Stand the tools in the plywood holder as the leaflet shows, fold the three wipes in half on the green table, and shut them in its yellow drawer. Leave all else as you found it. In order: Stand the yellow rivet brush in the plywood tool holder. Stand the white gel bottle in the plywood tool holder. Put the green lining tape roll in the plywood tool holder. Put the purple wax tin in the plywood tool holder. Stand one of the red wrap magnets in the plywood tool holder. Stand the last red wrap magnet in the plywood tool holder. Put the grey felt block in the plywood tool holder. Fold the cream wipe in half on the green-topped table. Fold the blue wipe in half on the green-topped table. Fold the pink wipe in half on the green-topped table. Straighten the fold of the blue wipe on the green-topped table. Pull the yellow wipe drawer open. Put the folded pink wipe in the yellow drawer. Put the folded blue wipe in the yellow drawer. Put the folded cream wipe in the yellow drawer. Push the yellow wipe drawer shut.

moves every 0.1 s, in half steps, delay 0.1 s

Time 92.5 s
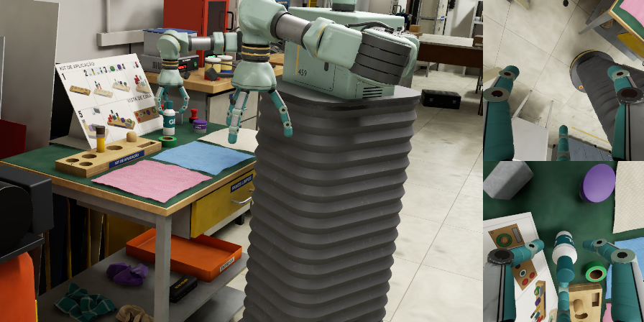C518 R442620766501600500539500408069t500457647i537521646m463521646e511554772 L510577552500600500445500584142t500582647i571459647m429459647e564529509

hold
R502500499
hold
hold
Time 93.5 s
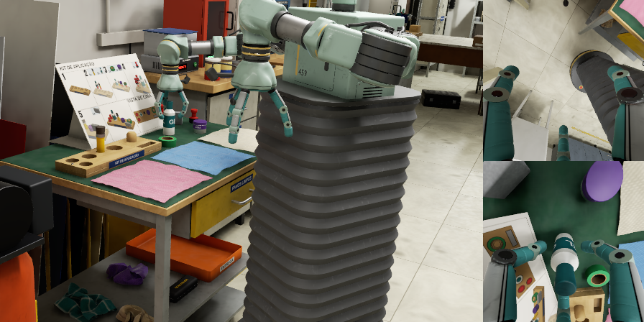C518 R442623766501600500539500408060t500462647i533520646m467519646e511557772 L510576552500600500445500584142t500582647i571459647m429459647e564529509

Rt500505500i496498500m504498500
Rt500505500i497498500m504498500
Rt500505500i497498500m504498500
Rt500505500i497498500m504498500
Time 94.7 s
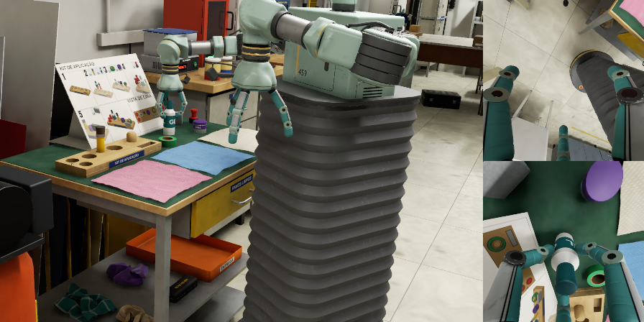C518 R442623766501600500539500408037t500476646i525514646m476514646e511557772 L510576552500600500445500584142t500582647i571459647m429459647e564529509

Rt500508498i491495497m509495497
hold
hold
Rt500507497m509494497
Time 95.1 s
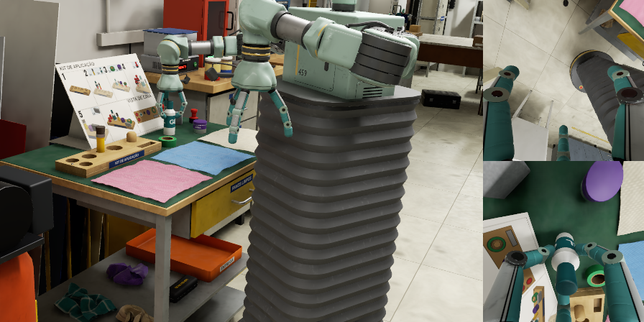C518 R442623766501600500539500408037t500477647i525514646m477514646e511557772 L510576552500600500445500584142t500582647i571459647m429459647e564529509

hold
hold
R503488501
R503476501
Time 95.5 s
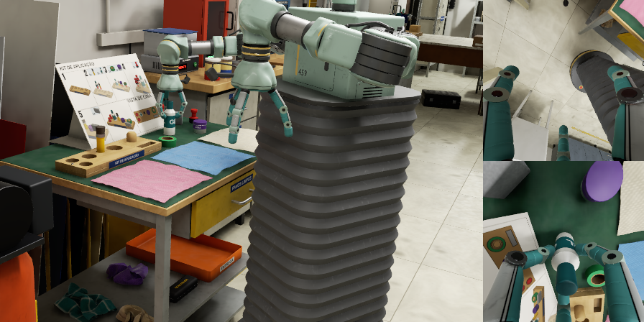C518 R442623766501600500539500408037t500477646i525514646m476514646e511557772 L510576552500600500445500584142t500582647i571459647m429459647e564529509

R502460499
R503446498
R503430498i490494496m510494496
R502418496t500508496i489494495m511493495
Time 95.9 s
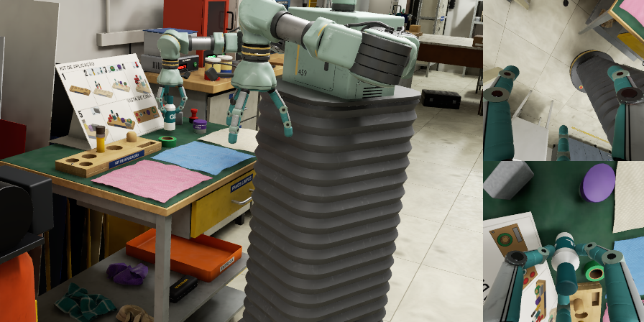C518 R442616766501600500539500408037t500477646i525514646m476514647e512553772 L510576552500600500445500584142t500582647i571459647m429459647e564529509

R496410486t500509496i487493495m512492495e489472502
R490410471t500510496m513492494e478470499
R479426447i487493495
R472446428500500500500
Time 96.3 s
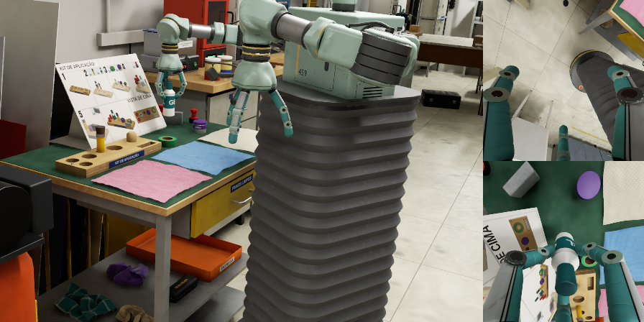C518 R440602763500600500539500408036t500477646i524514646m477513646e510548773 L510576552500600500445500584142t500582647i571459647m429459647e564529509

R464464414
R463474408
R462478406
R464478405
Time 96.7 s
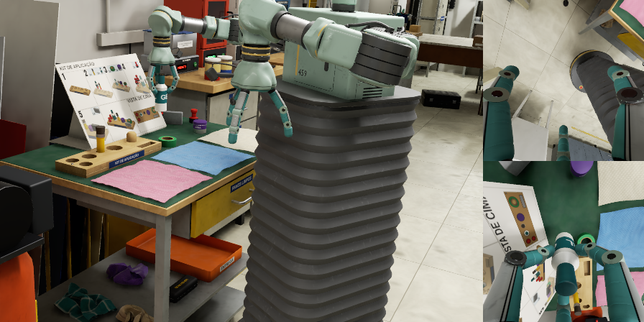C518 R434597750501600500539500408036t500477646i524514646m477513646e503546771 L510576552500600500445500584142t500582647i571459647m429459647e564529509

R462478406
R464478405
R462480406
R464480405
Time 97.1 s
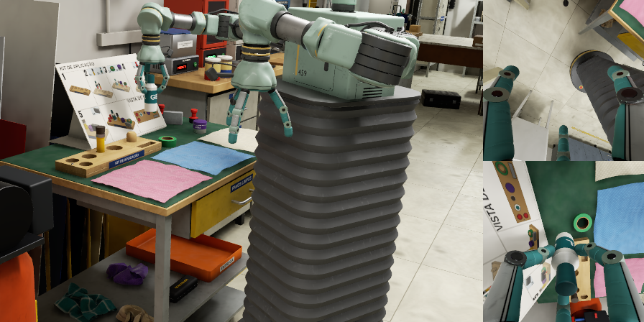C518 R428595734501600500539500408036t500477646i524514646m477513646e492542766 L510576552500600500445500584142t500582647i571459647m429459647e564529509

R462480406
R463478408
R460480407
R460482407e432462442 Le498502501
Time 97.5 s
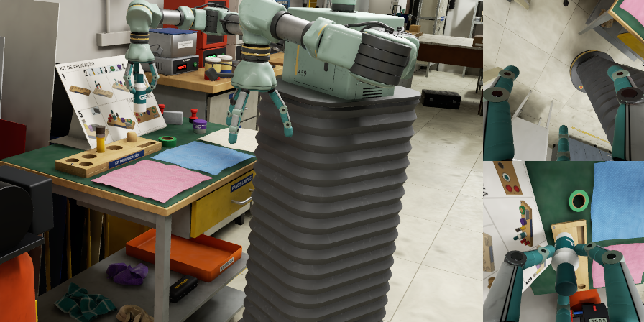C518 R420592717501600500539500408036t500477646i524514646m477513646e478536757 L510576552500600500445500584142t500582647i571459647m429459647e564529509

R458486407e433458435
R456488408e432464431
R454490409e434470425
R455492410e436476421
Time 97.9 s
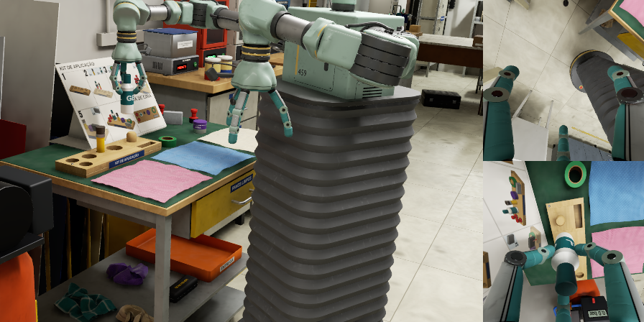C518 R412590701501600500539500408036t500477646i524514646m477513646e467530746 L510577552500600500445500584142t500582647i571459647m429459647e564529509

R454492409e442476420
R455494410
R453494410499500503500i488492495
R453494410
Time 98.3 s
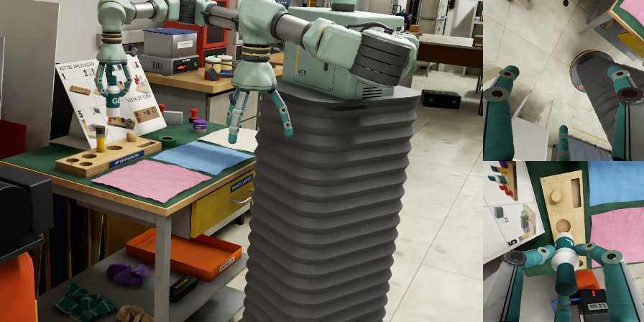C518 R405590688501600500539500408036t500477646i524514646m477513646e459527736 L510577552500600500445500584142t500582647i571459647m429459647e564529509

R454496409
R456502412
R463526424
R471552443
